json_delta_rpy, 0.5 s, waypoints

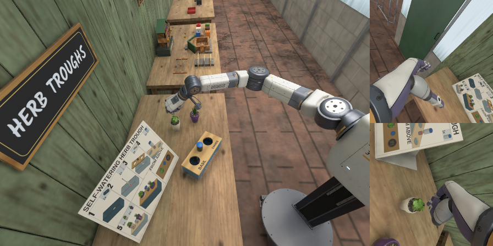R 561 -686 151, 1 -36 -93, 100 3 0, 0, tips 21 44 80, 17 48 124, 6 44 75, -10 40 67, -22 39 60. L 559 158 314, 51 -77 -39, -80 -59 11, 96, tips 15 12 123, 21 -106 124, 4 -106 125, -13 -107 122, -28 -104 102. Camera 724 -16 859, -20 -62 -76, -91 40 -8

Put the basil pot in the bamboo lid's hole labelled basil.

{"right": {"position": {"x": -0.1, "y": 0.1, "z": 0.2}, "grip": 0.78, "thumb": {"thumb_x": -5.7, "thumb_y": -48.3, "thumb_z": 44.5}, "index": {"index_x": 2.3, "index_y": 52.7, "index_z": 1.3}, "middle": {"middle_x": -2.1, "middle_y": 47.8, "middle_z": 50.5}, "ring": {"ring_x": -3.0, "ring_y": 39.4, "ring_z": 54.1}, "little": {"little_x": -2.8, "little_y": 25.8, "little_z": 43.8}}, "left": {"position": {"x": -0.1, "y": 0.1, "z": 0.0}, "rotation": {"roll": 0.0, "pitch": 0.0, "yaw": 0.1}}}
